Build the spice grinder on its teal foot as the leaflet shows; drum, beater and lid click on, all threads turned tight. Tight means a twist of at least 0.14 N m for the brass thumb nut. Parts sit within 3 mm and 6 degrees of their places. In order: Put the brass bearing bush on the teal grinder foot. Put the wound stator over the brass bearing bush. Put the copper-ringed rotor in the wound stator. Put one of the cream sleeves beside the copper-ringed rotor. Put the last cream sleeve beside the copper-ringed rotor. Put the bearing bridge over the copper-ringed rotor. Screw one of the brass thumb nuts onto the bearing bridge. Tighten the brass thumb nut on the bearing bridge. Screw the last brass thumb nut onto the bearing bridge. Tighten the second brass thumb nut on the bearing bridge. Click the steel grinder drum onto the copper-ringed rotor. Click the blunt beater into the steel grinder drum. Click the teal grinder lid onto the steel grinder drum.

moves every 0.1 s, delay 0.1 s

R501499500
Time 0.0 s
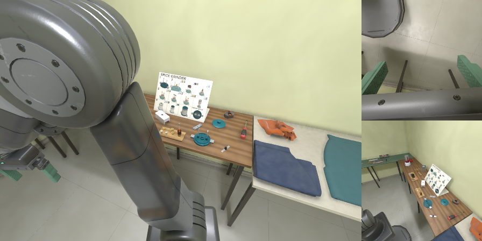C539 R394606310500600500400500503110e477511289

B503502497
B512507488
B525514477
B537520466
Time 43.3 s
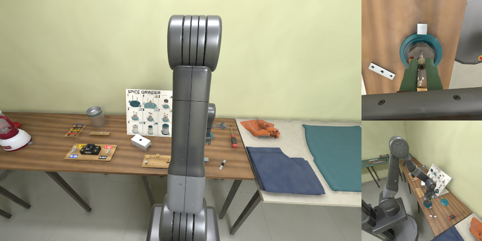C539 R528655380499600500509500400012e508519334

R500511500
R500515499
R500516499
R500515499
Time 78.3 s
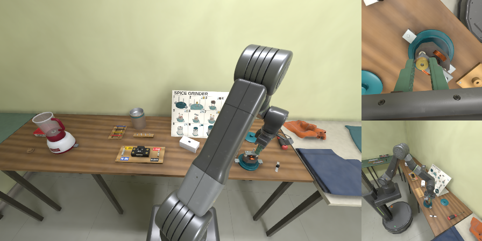C539 R602659377500600500434500424023e549534340

R499499499500445500500
R499499499500444500500
R499499499500457500500
R499500499501479500500
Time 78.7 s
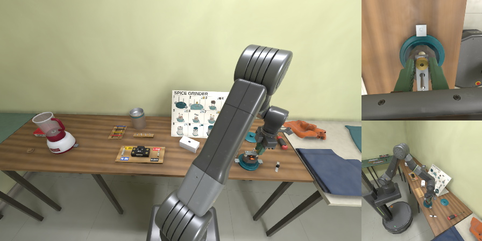C539 R602659377499600500510500400023e549534340

hold
hold
R499498499500501500491
hold
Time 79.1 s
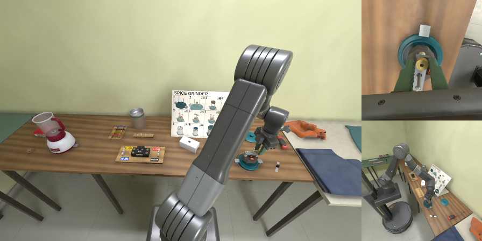C539 R602659377499600500520501402023e549534340

hold
hold
hold
hold
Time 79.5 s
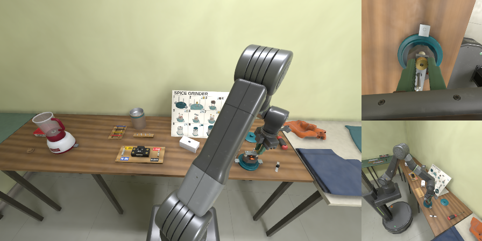C539 R602659377499600500520500402018e549534340

R499500499500512499500
R499500499500534500500
R499500499500550500500
R499500499500555500500
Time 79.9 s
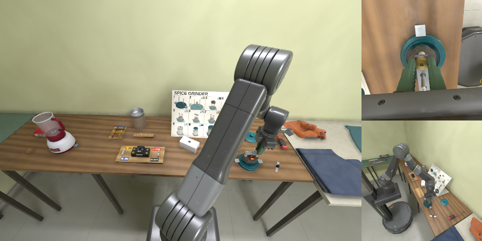C539 R602659377499600500486500401018e549534340

R499500499500555500500
R499500499500556500500
R499500499500556500500
R499500499500555500500
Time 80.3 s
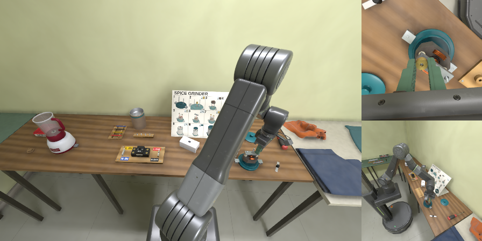C539 R602659377500600501417500444018e549534340

R499500499500555500500
R499500499500556500500
R499500499500556500500
R499500499500556500500
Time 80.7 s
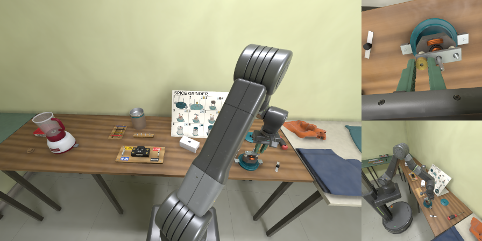C539 R602659377501600500403500524018e549534340

R499500499500555500500
R499500499500555500500
R499500499500556500500
R499500499500556500500
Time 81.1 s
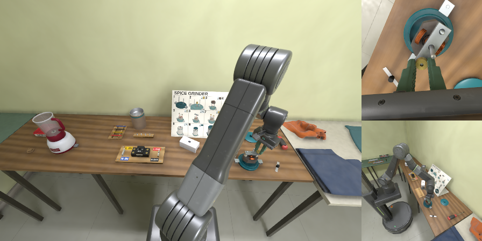C539 R602659377501600500453500588018e549534340

R499500499500555500500
R499500499500555500500
R499500499500556500500
R499500499500556500500
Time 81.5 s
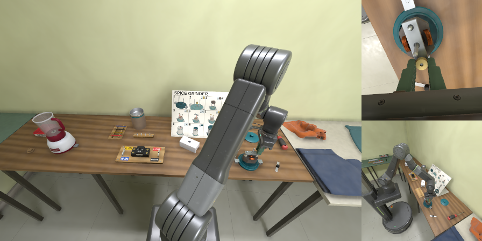C539 R602659377500600499534500594018e549534340

R499500499500556500500
R499500499500555500500
R499500499500555500500
R499500499500556500500
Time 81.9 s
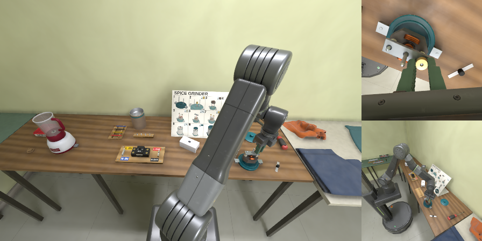C539 R602659377500600499593500538018e549534340

R499500499500556500500
R499500499500556500500
R499500499500543500500
R499500499500521500500
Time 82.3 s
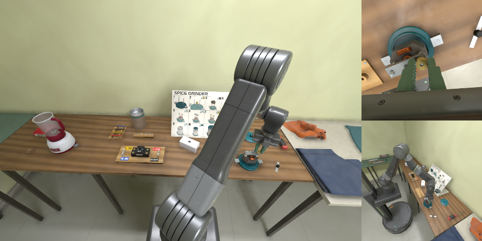C539 R602659377499600500591501458018e549534340

hold
hold
R499500499500499500510
R499500499500499500505
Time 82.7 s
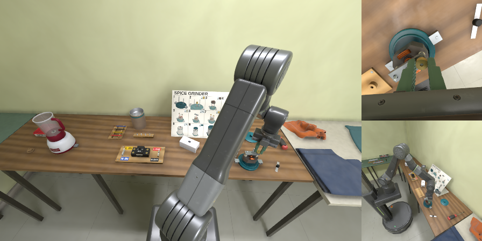C539 R602659377499600500586500449018e549534340

hold
hold
hold
hold
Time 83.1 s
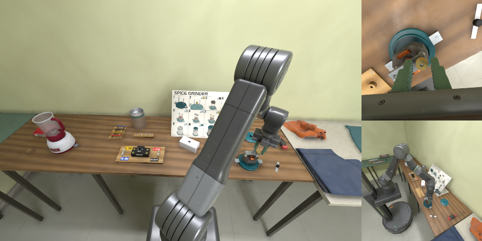C539 R602659377499600500586501449023e549534340

R499498499500496500500
R499498499500477500500
R500499500500456499500
R500499500501446499500
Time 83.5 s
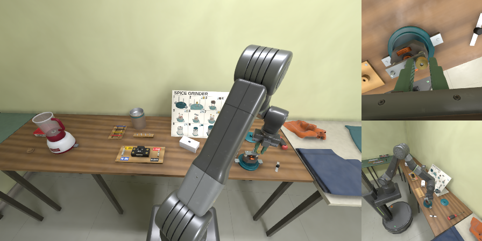C539 R602659377499600499596500471023e549534340

R499499499500445500500
R499499498500445500500
R499499499500444500500
R499499499500444500500
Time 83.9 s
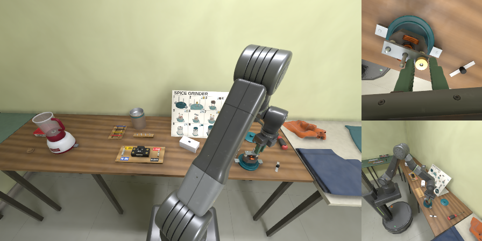C539 R602659377500600500586500551023e549534340

R499499499500445500500
R499499499500445500500
R499499499500445500500
R499499500500444500500
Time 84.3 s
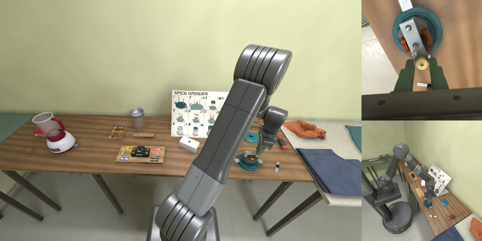C539 R602659377500600500519500598023e549534340

R499499500500444500500
R499499499500445500500
R499499499500445500500
R499499499500444500500
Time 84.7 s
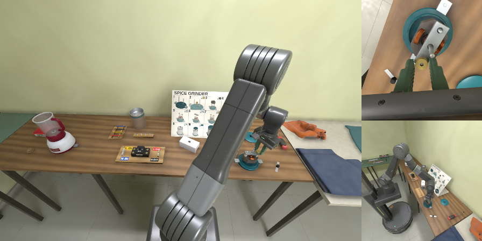C539 R602659377500600500440500580023e549534340

R499499499500444500500
R499499499500445500500
R499499499500445500500
R499499499500444500500
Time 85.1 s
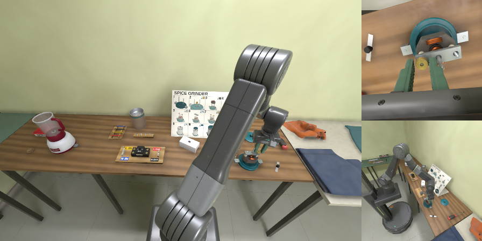C539 R602659377500600500400500509023e549534340

R499499499500444500500
R499499499501445500500
R499499499501445500500
R499499499500444499500
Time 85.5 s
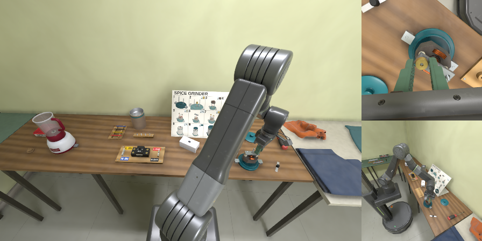C539 R602659377499600501427500432023e549534340

R499499500500444499500
R499499500500445500500
R499500499500449500500
R499500499500468500500
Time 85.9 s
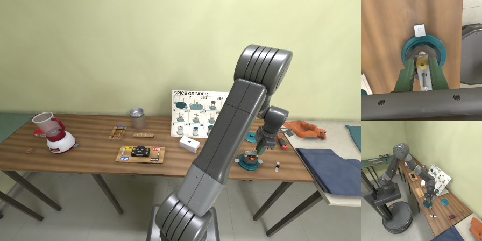C539 R602659378499600500501500400023e549534340

R499499499500488500500
hold
R499499499500500500491
hold
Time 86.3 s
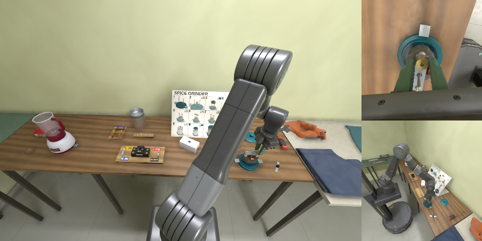C539 R602659377499600500520500402023e549534340

hold
hold
R499499499501504500500
R500499499501524500500
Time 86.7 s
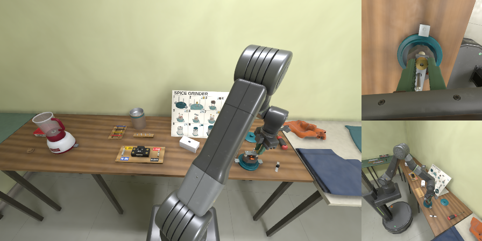C539 R602659377499600500520500402018e549534340

R500499499500544500500
R500499499500553500500
R499499499500555499500
R499499499500556499500
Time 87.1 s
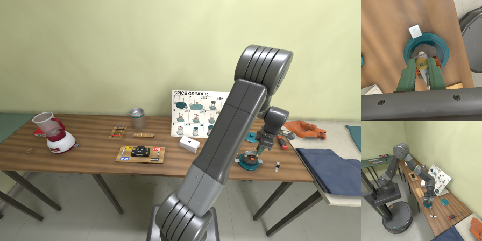C539 R602659377499600501456500410018e549534340

R499499499500556500500
R499499499500556500500
R500499499500555500500
R499499499500555500500
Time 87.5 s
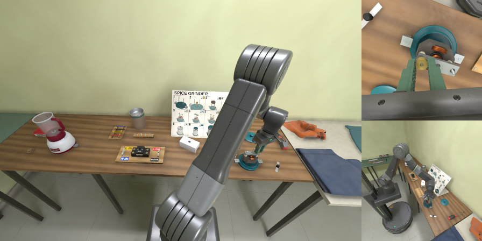C539 R602659377500600501404501473018e549534340

R499499499500556500500
R499499499500556500500
R499499499500555500500
R499499499500555500500
